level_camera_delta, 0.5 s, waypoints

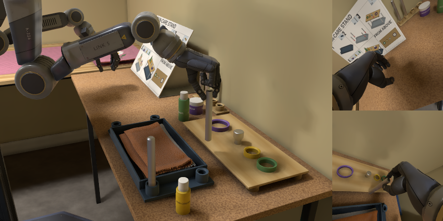R 109 323 814, 22 97 -1, 97 -22 -2, 5, tips 15 34 124, 16 62 125, 7 45 63, -10 43 56, -22 42 51. L -243 409 1329, 0 100 0, -93 0 -36, 34, tips 15 -22 125, 21 -71 125, 4 -72 125, -13 -72 122, -28 -74 109. Base. Camera 521, 0 41 91, 100 1 0

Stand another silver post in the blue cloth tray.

R480501393499514502495t501514496i502487496m500500500r500500500l501499500 L500500500500500500499t500500500i500500501m500499501r500500500l500500500 B500500500
